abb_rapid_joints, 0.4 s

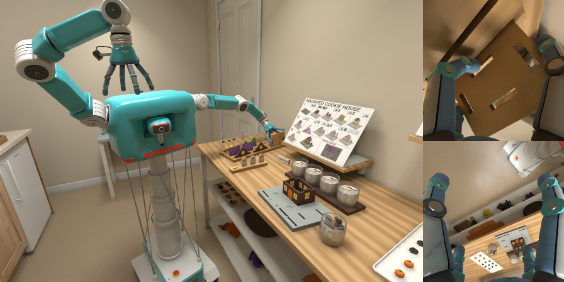R joints 131 62 -82 88 -48 110 151, 372 -195 531, 0 0 -100, 0 100 0, 126, tips 0 -73 123, 72 0 123, 0 72 123, -72 0 123. L joints 10 85 -121 32 77 80 -35, 172 830 62, 77 -7 -63, 9 100 0, 126, tips 0 70 123, 31 0 123, 0 -73 122, -98 0 107. Torso joints 468. Base. Camera 1104 -404 598, -77 54 -33, 59 81 -5
T_ROB_R: MoveAbsJ [130.8,61.7,-81.7,87.9,-47.9,110.2,150.8], vmax, fine, tool0;
T_ROB_R: g_MoveTo 126.1;
T_ROB_R: Set_thumb [0.0,-72.6,123.2];
T_ROB_R: Set_index [72.4,0.0,123.3];
T_ROB_R: Set_middle [0.0,72.4,123.3];
T_ROB_R: Set_ring [-72.4,0.0,123.3];
T_ROB_L: MoveAbsJ [10.5,85.0,-121.3,31.5,76.8,79.5,-35.2], vmax, fine, tool0;
T_ROB_L: g_MoveTo 126.1;
T_ROB_L: Set_thumb [0.0,69.9,122.9];
T_ROB_L: Set_index [31.0,0.0,123.5];
T_ROB_L: Set_middle [0.0,-72.8,122.3];
T_ROB_L: Set_ring [-97.6,0.0,106.8];
Set_torso [468.0];
Set_base [0.0,0.0,0.0];

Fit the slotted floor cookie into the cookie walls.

T_ROB_L: MoveAbsJ [10.5,85.1,-121.3,31.6,76.7,79.5,-35.3], vmax, fine, tool0;
T_ROB_L: g_MoveTo 113.3;
T_ROB_L: Set_thumb [0.0,66.5,124.6];
T_ROB_L: Set_index [30.8,0.0,123.3];
T_ROB_L: Set_middle [0.0,-67.2,123.1];
T_ROB_L: Set_ring [-97.9,0.0,106.3];
Set_base [-0.1,0.0,0.0];
